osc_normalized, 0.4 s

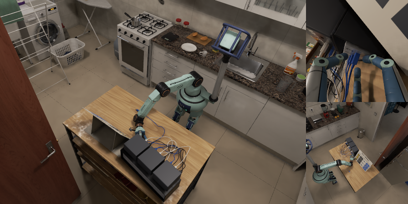R 725 7 52, 67 74 -2, -6 2 -100, 38, tips 0 -33 146, 19 13 145, -20 13 145. Base. Camera 1480 641 1574, -56 -41 -72, -64 77 6

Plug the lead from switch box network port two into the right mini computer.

[-0.134, -0.114, 0.024, -0.069, 0.001, 0.010, 0.30, 0.000, 0.012, 0.007, 0.036, 0.004, 0.006, -0.007, 0.000, 0.008, -0.002, 0.000, 0.000]
